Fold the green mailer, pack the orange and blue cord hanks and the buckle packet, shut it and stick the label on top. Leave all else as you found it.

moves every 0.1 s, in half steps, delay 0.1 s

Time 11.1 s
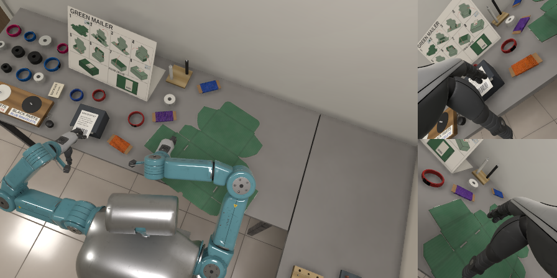C569 R476807346500600500532500595096t515488623i521606624m504606625e541760308 L389811353500600500468500405096t515512623i521394624m504394625e336815308

hold
R500496500 L500496500
R500486498e499492496 L500486498e500490502
R499472496e498480492 L499472496e500478500
R499460496502500500500e498468488 L499460496502500500500e499462494
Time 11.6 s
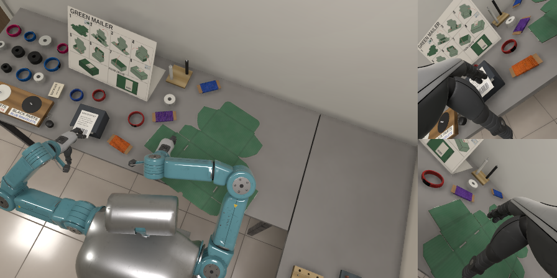C569 R476805346500600500532500595096t515488623i521606624m504606625e540760308 L389809353500600500468500405096t515512623i521394624m504394625e336814308

R500450498e497460484 L500452498e496452493
R500444500e495456483 L500444500e495442495
R500446500e495454483 L500446500e495442493
R500450500e495456483 L500450500e496444491
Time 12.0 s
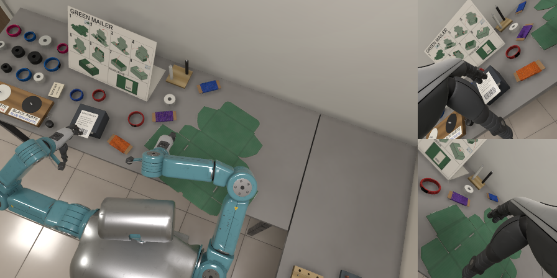C569 R476794345500600501532499595096t515488623i521606624m504606625e540752305 L389798352500600501468501405096t515512623i521394624m504394625e335804307

R500452500e495456483 L500450500e496444489
R500454500e495456483 L500452500e496446489
R500456500e497456484 L500456500e495448487
R500454500e495456485 L500454500e495446487
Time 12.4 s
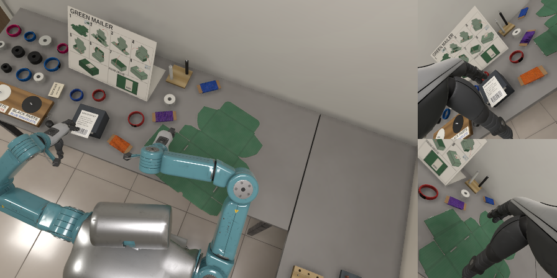C569 R476784345500600501532499595096t515488623i521606624m504606625e539742301 L389788352500600501468501405096t515512623i521394624m504394625e334791305

R500452500e495456485 L500452500e496444489
R500452500e495456485 L500452500e496444489
R500456502e495456487 L500456502e496446489
R500458502e495458487 L500458502e496446489
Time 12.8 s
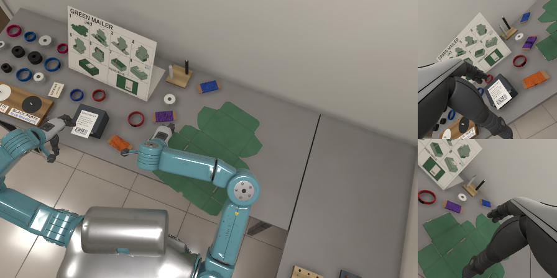C569 R476774345500600501532499595096t515488623i521606624m504606625e538733298 L389778352500600501468501405096t515512623i521394624m504394625e333780303

R500460502e496460489 L500458502e496448491
R500462502e496460489 L500460502e496452493
R500468502e496466491 L500468502500500500500e498460492
R500480502498500500500e499476494 L500480502e499474494
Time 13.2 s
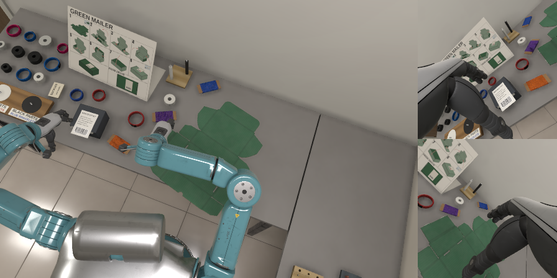C569 R476766345500600501532499595096t515488623i521606624m504606625e537724295 L389770352500600501468501405096t515512623i521394624m504394625e332768301

Le502492500
R500500502
L500500502
hold
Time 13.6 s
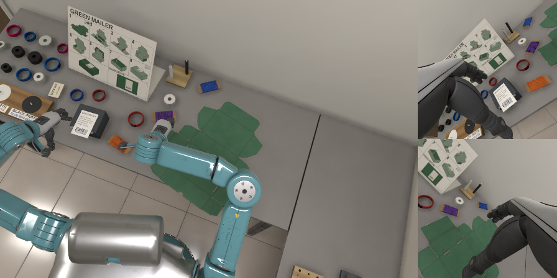C569 R476764346500600500532500595096t515488623i521606624m504606625e536721295 L389768353500600500468500405096t515512623i521394624m504394625e333766300

hold
hold
B501502496
B502508483
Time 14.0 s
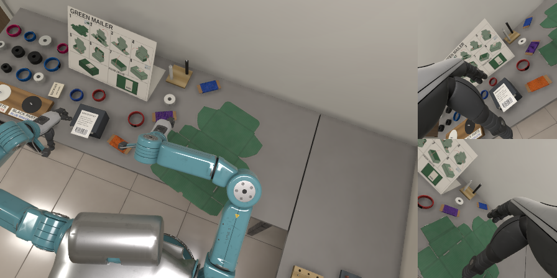C569 R476764346500600500532500595096t515488623i521606624m504606625e536721295 L389768353500600500468500405096t515512623i521394624m504394625e333765300

B505516465
B507522450
B509527441
B509528438
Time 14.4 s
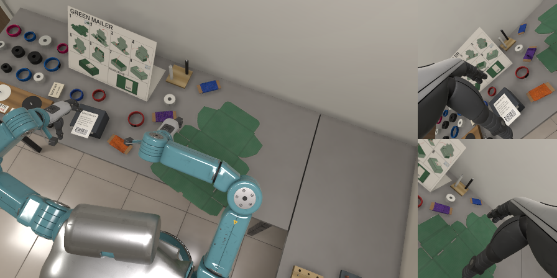C569 R483764347500600500543500590096t515488623i521606624m504606625e537721290 L397768364500600500457500410096t515512623i521394624m504394625e334765315

B509526442
B507522451
B505516465
B502508483
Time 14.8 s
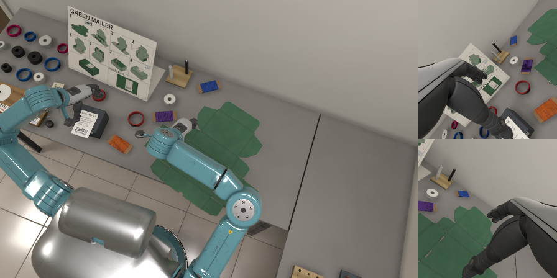C569 R493764348500600500558500582096t515488623i521606624m504606625e536721282 L411768379500600500442500418096t515512623i521394624m504394625e341765342

L500498498500500500500
hold
hold
hold
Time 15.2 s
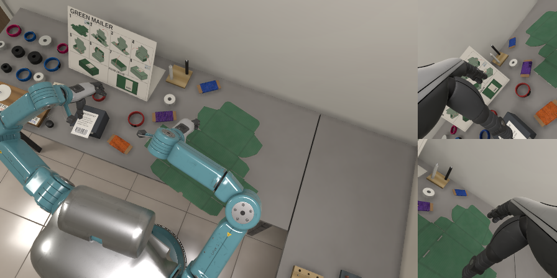C569 R494764347500600500559500581096t515488623i521606624m504606625e536721281 L413768380500600500441500419096t515512623i521394624m504394625e343765347

hold
hold
hold
Le505510505
Le512516510
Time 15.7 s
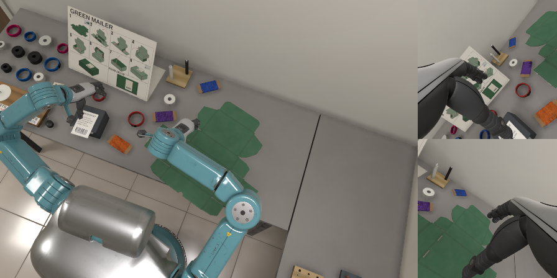C569 R494764347500600500559500581096t515488623i521606624m504606625e536721281 L412768380500600500441500419096t515512623i521394624m504394625e343765347

Le517520513
Le514518511
hold
hold
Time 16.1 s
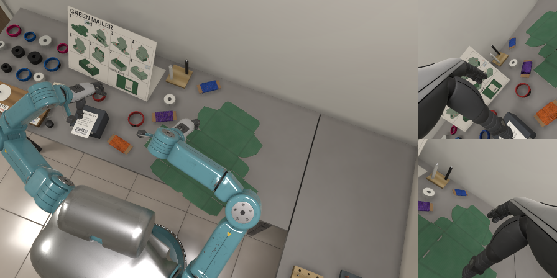C569 R494764347500600500559500581096t515488623i521606624m504606625e536721281 L412768380500600500441500419096t515512623i521394624m504394625e346769349

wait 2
R498502500500500502500
R494506501499500506500
R486510503501500514500
R476516505501498524500e512514500
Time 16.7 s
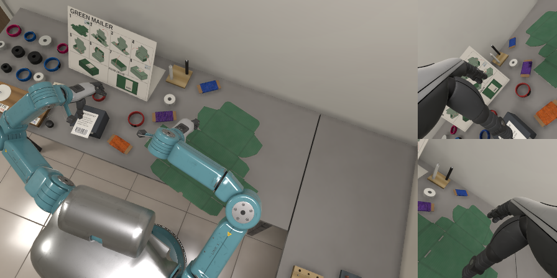C569 R493765347497600500559502581096t515488623i521606624m504606625e537722281 L412768380500600500441500419096t515512623i521394624m504394625e346769349

R468520504500498533500e516518499
R460520504500500541500e520524498
R452520503499502549500e522532500
R444516503499502559500e528538497
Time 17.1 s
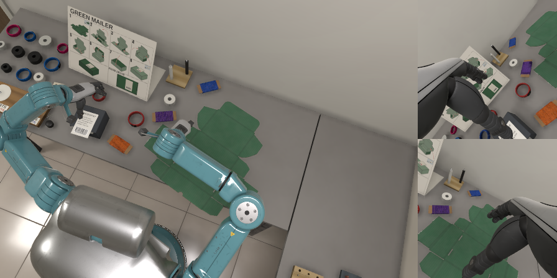C569 R486768348476597500557514581096t515488623i521606624m504606625e539725281 L412768380500600500441500419096t515512623i521394624m504394625e346769349

R437508500497506568500e530544496
R435498499494508575500e531550494
R434484497492512583500e535554489
R436468496489516590500e534558487
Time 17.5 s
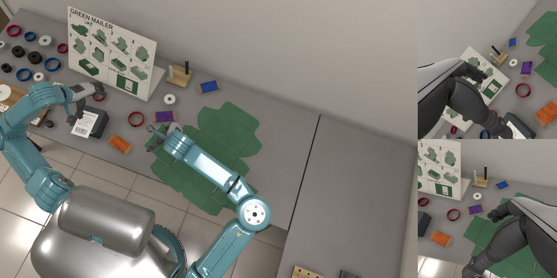C569 R471769348435576500547540578096t515488623i521606624m504606625e545734280 L412768380500600500441500419096t515512623i521394624m504394625e346769349

R442450495482518597500e530564488
R452432493476520605500e529564484
R468416494467522612500e525564483
R489404496458524618500e523566481
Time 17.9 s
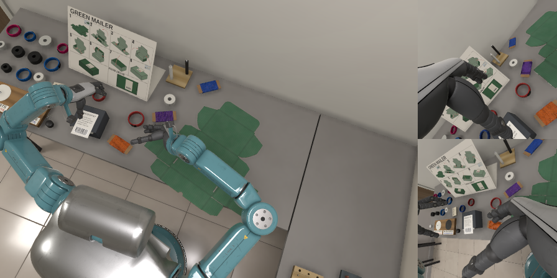C569 R458757348402516506516572567096t515488623i521606624m504606625e551747277 L412768380500600500441500419096t515512623i521394624m504394625e346769349

R512396500451522622500e518566480
R536398505443518625500e516566478
R562410512436516629500
R585432518428512632500
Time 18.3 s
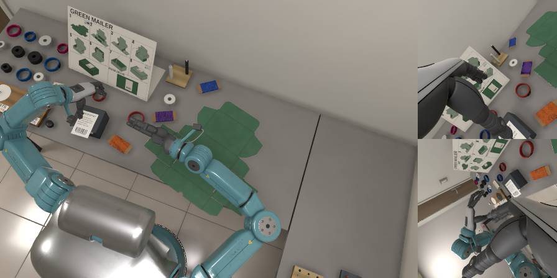C569 R460733348425441529454579541096t515488623i521606624m504606625e556759273 L412768380500600500441500419096t515512623i521394624m504394625e346769349

R603460525424510633500
R612492529422508632500
R614528529423508629500e501556475
R611564523425508627500e500558471
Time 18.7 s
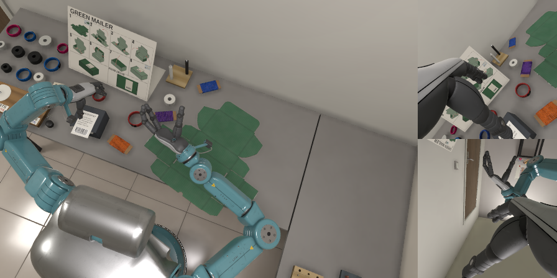C569 R483723355498431572404521517096t515488623i521606624m504606625e557772268 L413768380500600500441500419096t515512623i521394624m504394625e346769349

R601592515426510623500e498556470
R586614501427512616500e496552470
R569630486429516608500e496548470
R554638473432520599500e496544470
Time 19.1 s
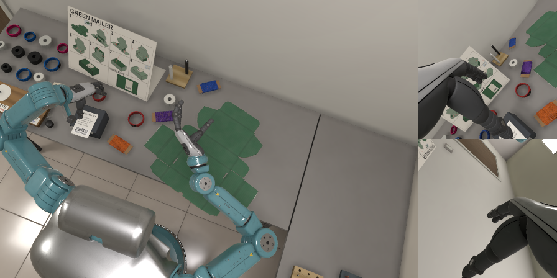C569 R506744359539498592420449532096t515488623i521606624m504606625e557783262 L412768380500600500441500419096t515512623i521394624m504394625e346769349

R541638457434524590500e494538471
R530632445436528580500e494534471
R522622437440530567500e495530473
R515610430446530556500e495526473
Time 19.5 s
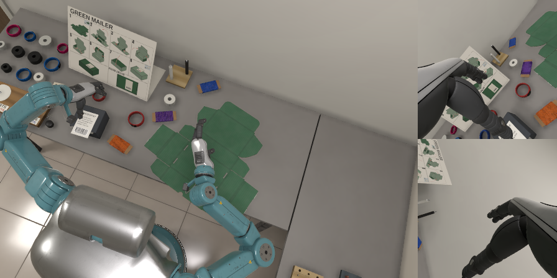C569 R515775350531564570471436571096t515488623i521606624m504606625e556792255 L412768380500600500441500419096t515512623i521394624m504394625e346769349

R512596428450528547500e497522474
R510582429454528538500e497518476
R509568431459526529500e496516480
R508556437465522521500e497514482
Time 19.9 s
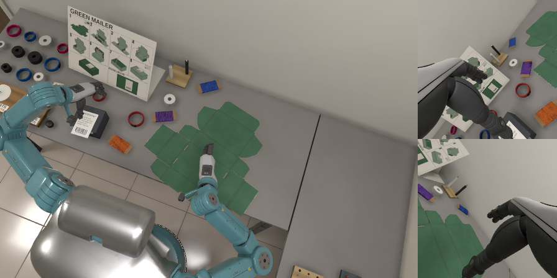C569 R517797333514592537507462592096t515488623i521606624m504606625e555797249 L413768380500600500441500419096t515512623i521394624m504394625e346769349

R505546444471518516500
R505534454476516513500
R503524465482512510500
R502516477487506505500
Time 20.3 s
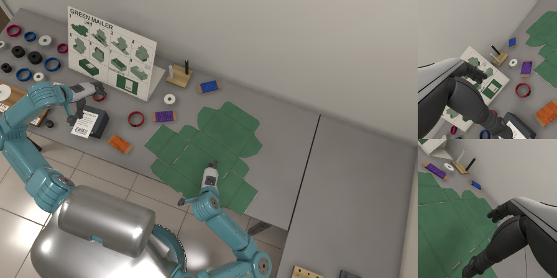C569 R518807320505599515524485596096t515488623i521606624m504606625e555800245 L413768380500600500441500419096t515512623i521394624m504394625e346769349

R500508490492504502500
R499502496
R500500500500500500500
hold
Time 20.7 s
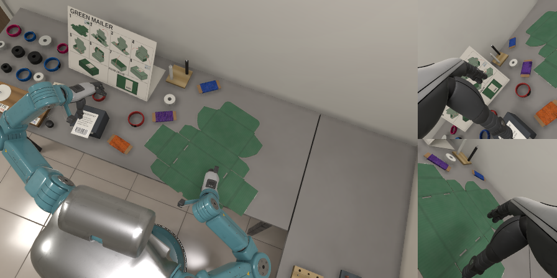C569 R518810317503600508528491596096t515488623i521606624m504606625e555800245 L412768380500600500441500419096t515512623i521394624m504394625e346769349

hold
hold
Ri498500500m500487500
Ri496500500m500461491
Ri495500500m501443468
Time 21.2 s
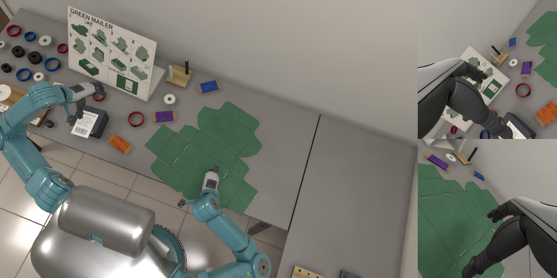C569 R518810317503600508528491596096t515488623i521606624m504604625e555800245 L412768380500600500441500419096t515512623i521394624m504394625e346769349

Rm502453454
Ri498500500m502476459
hold
hold
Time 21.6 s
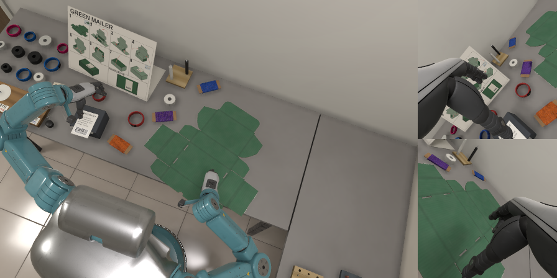C569 R518810317503600508528491596072t515488623i516604624m506545582e555800245 L412768380500600500441500419096t515512623i521394624m504394625e346769349

hold
R491514496500504500500t500504501i499496501 L518512498500508500500t500496501i500504501m500504500
R480532494502506500500t500510501i499490501 L540524496500516500500m500505500
R471548489502508500500t500512501i500489501 L558534495500522500500i500505501m500505500
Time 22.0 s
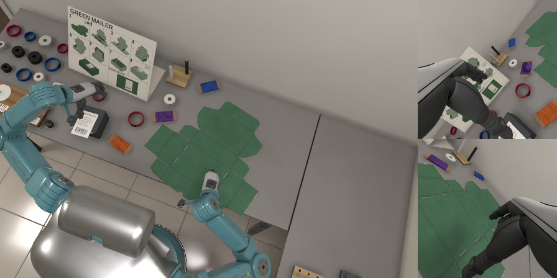C569 R517810317503600508529491595071t515489623i516604624m506543575e554801244 L414769380500600500440500420096t515511623i521395625m504394625e346769349

R467556488504510499500t500512500i500487497 L568536493500526500500t500493500i500506500m500505500e499468506
R462564485504514499500t500511495i500487490 L574542492500528500500t500494500m500505500e518492521
R456572484504516499500t500512488i501486483 L582548492500532498500t500495500i500504500m500505500e550538539
R457580486504514499500t500512483i501491485 L592552492500536498500t500495500i500505500m500505500
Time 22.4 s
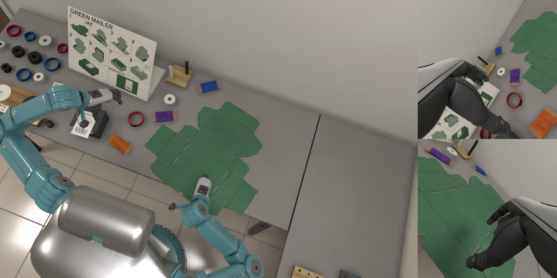C569 R511822314504599510536489593046t515504624i515587622m506543575e549808241 L427777378499600500427499432086t515503624i521403625m504401625e347764351

R465584489504512497500t500506489i500497492 L596554491500536500500t500494500i500505500m500505500
R476578491t500504493i500499498 L596554489500536500500t500494500i500505500m500505500
R487562494502504500500t500502499i500498500m500500499e489512476 L596554489500538498500t500494500i500505500m500505500
R495544497t500500499i500499500m500500499 L594556490502536498500t500494500i500505500m500505500
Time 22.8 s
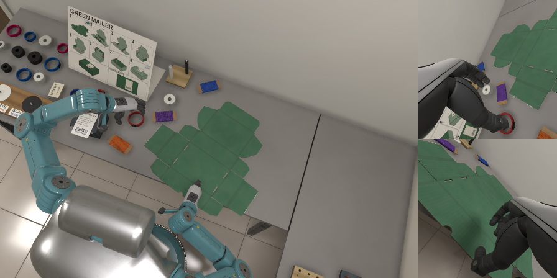C569 R503839312506599512543486589031t516515609i516578608m506543575e541816236 L446788376499600500412499453074t515497624i521409625m504407625e364778360

R500522500t500501499m500501500 L594556490502536498500t500495500i500505500m500505500
Ri500501500m500500501 L596554489500536500500t500495500i500505500m500505500
L596554491500538500500t500495500i500505500m500505500
L594554492500536498500t500495500i500505500m500505500
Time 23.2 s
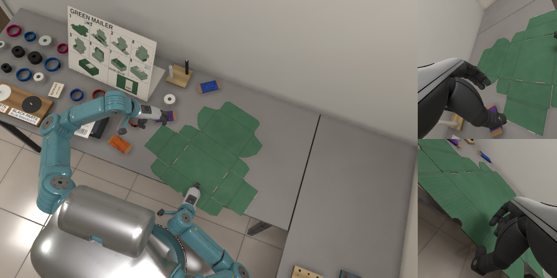C569 R503845312506599513544486589029t516517607i516577608m506544574e540817234 L466799374499600500402499479062t515491624i521415625m504413625e381787363

L594556490500536498500t500496500i500505500m500505500
L594554490502536498500t500496500i500505500m500505500
L594554492502536500500t500496500i500505500m500505500
L594554492502536500500t500496500i500505500m500505500
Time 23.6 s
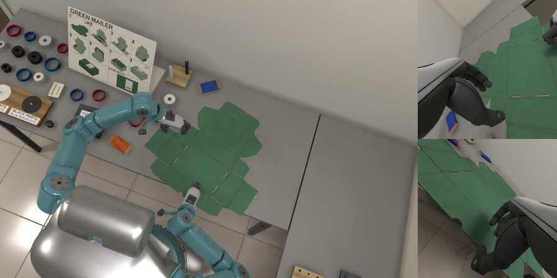C569 R503844312506599513544486589029t516517607i516577608m506543575e540817234 L486811372500600500400500506051t515486624i521421625m504419625e399792363

L594556490500536498500t500496500i500505500m500505500
L592556490500536498500t500496500i500505500m500505500
L588558491502536498500t500496500i500505500m500505500
L577564487502532500500t500496500i500505500m500505500
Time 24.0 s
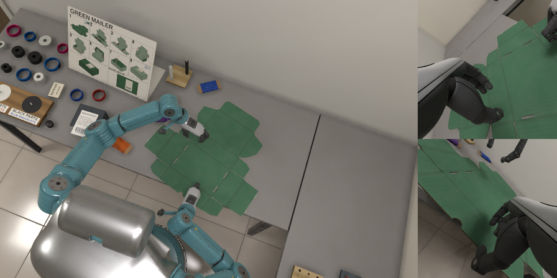C569 R503844312506599513544486589029t516517607i516577608m506543575e540817234 L506823370500600499405500532040t515482624i521427625m504426625e419792360

L556578485500526500500t500496500i500505500m500505500
L534580487500520498500t500496500i500505500m500505500
L515570493502512500500t500496500i500505500m500505500
L504552497502504500500t500496500i500505500m500505500
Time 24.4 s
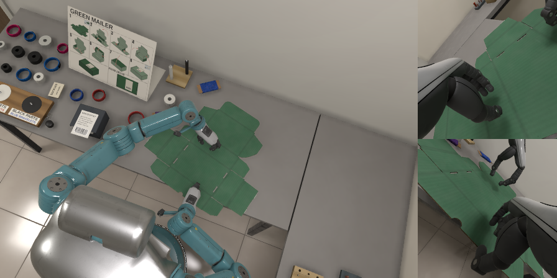C569 R503844312506599513544486589029t516517607i516577608m506543575e540817234 L519838367500600499413500550029t516477624i521433625m504432625e435791353

L498538500t500496500i500505500m500505500
L496528501t500496500i500505500m500505500
Lt499495500i500506500m500505500
L493530504t499494500i500506500m500505500
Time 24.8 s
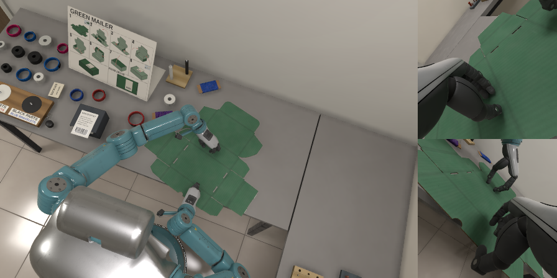C569 R502844311506599513544486589029t516517607i516577608m506543575e540817233 L520844367501600500415500552023t516476625i521438626m505438625e438792351

L493530504t499492500i500507500m500505500
Lt499490499i500508499m500505500
Lt499489499i500509499m500505500
Lt499489499m500505500
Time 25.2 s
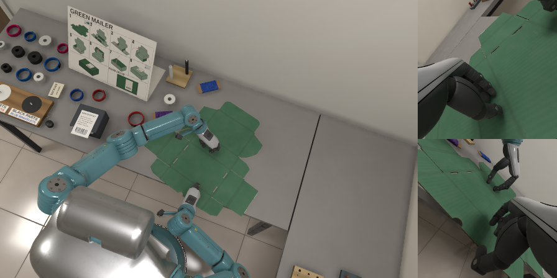C569 R503844311506599513544486589029t516517607i516577608m506543575e540817233 L520843367501600500414501552018t516476626i521441627m505444625e438792351

R503500504 Lt499490499m500504500
R503500506 Lt499490499
Lt499492499
Lt499492499
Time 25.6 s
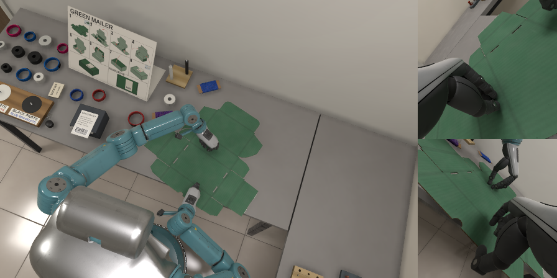C569 R503844312506599513544486589029t516517607i516577608m506543575e540817234 L519843367500600501414500552004t516468625i521449626m505449626e438792351

Lt499491499
Lt499491499
Lt499490498i500503499m500501499
R502504502504498499500 L498516498t501476491i499513494m500506496
